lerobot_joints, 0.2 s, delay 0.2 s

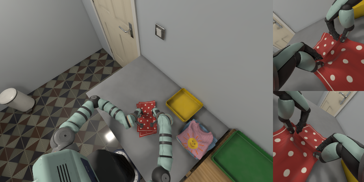R joints 81 14 -57 49 105 -63 -3, 600 97 31, -16 13 -98, 47 88 4, 0, tips 14 38 102, 14 49 105, 4 46 104. L joints 61 46 -59 115 68 -125 155, 528 152 31, 17 -12 -98, -78 -62 -6, 0, tips 12 -36 103, 18 -46 105, 3 -45 104. Torso joints 193. Base. Camera 394 -127 983, 22 43 -88, 78 -61 -11
{"right_j1.pos": 81.2, "right_j2.pos": 14.5, "right_j3.pos": -56.6, "right_j4.pos": 49.3, "right_j5.pos": 104.9, "right_j6.pos": -63.3, "right_j7.pos": -2.8, "right_grip.pos": 0, "right_thumb_x.pos": 13.7, "right_thumb_y.pos": 37.6, "right_thumb_z.pos": 102.2, "right_index_x.pos": 14.1, "right_index_y.pos": 49.3, "right_index_z.pos": 104.8, "right_middle_x.pos": 4.2, "right_middle_y.pos": 45.9, "right_middle_z.pos": 103.5, "left_j1.pos": 61.0, "left_j2.pos": 46.4, "left_j3.pos": -58.7, "left_j4.pos": 115.3, "left_j5.pos": 68.0, "left_j6.pos": -124.7, "left_j7.pos": 155.2, "left_grip.pos": 0, "left_thumb_x.pos": 11.8, "left_thumb_y.pos": -36.3, "left_thumb_z.pos": 102.5, "left_index_x.pos": 18.1, "left_index_y.pos": -45.6, "left_index_z.pos": 105.2, "left_middle_x.pos": 2.9, "left_middle_y.pos": -45.4, "left_middle_z.pos": 104.2, "t1.pos": 192.6, "forward.pos": 0.0, "left.pos": 0.0, "turn_left.pos": 0.0}

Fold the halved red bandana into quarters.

{"right_j1.pos": 83.1, "right_j2.pos": 16.2, "right_j3.pos": -56.9, "right_j4.pos": 51.5, "right_j5.pos": 106.2, "right_j6.pos": -65.0, "right_j7.pos": 0.0, "right_grip.pos": 0, "right_thumb_x.pos": 16.1, "right_thumb_y.pos": 56.9, "right_thumb_z.pos": 92.0, "right_index_x.pos": 17.0, "right_index_y.pos": 31.3, "right_index_z.pos": 96.8, "right_middle_x.pos": 4.2, "right_middle_y.pos": 38.9, "right_middle_z.pos": 100.5, "left_j1.pos": 62.7, "left_j2.pos": 47.3, "left_j3.pos": -57.0, "left_j4.pos": 117.0, "left_j5.pos": 73.0, "left_j6.pos": -128.5, "left_j7.pos": 156.8, "left_grip.pos": 0, "left_thumb_x.pos": 16.1, "left_thumb_y.pos": -57.3, "left_thumb_z.pos": 91.9, "left_index_x.pos": 16.2, "left_index_y.pos": -28.2, "left_index_z.pos": 96.8, "left_middle_x.pos": 4.0, "left_middle_y.pos": -37.9, "left_middle_z.pos": 100.3, "t1.pos": 193.4, "forward.pos": 0.0, "left.pos": 0.0, "turn_left.pos": 0.0}
